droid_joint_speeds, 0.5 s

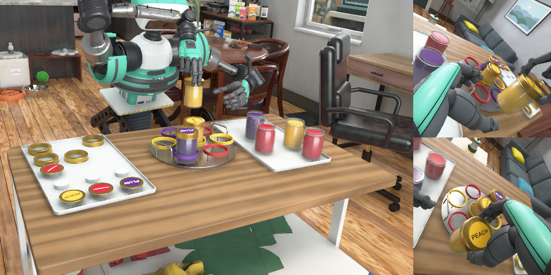R joints 156 28 -101 119 98 -95 110, 443 -42 199, 1 0 -100, 90 -43 1, 64, tips 16 8 124, 24 87 125, 6 86 125, -10 43 55, -22 42 50. L joints 39 62 -23 124 118 -38 33, 474 68 134, -29 -93 -24, -95 30 -1, 83, tips 15 2 124, 21 -96 126, 4 -96 125, -13 -96 122, -27 -97 106. Torso joints 119. Base. Camera 1612 -965 580, -71 60 -37, 63 77 6

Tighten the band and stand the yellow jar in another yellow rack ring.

[0.03, 0.44, -0.18, -0.11, -0.19, -0.08, -0.37, 0.49, 0.000, 0.000, 0.000, 0.000, 0.000, 0.000, 0.000, 0.000, 0.000, 0.000, 0.000, 0.000, 0.000, 0.000, 0.000, 0.47, -0.18, -0.04, -0.59, 0.01, -0.33, 0.03, 0.14, 0.000, 0.000, 0.000, 0.000, 0.000, 0.000, 0.000, 0.000, 0.000, 0.000, 0.000, 0.000, 0.000, 0.000, 0.000, -0.001, 0.000, 0.000, 0.000]
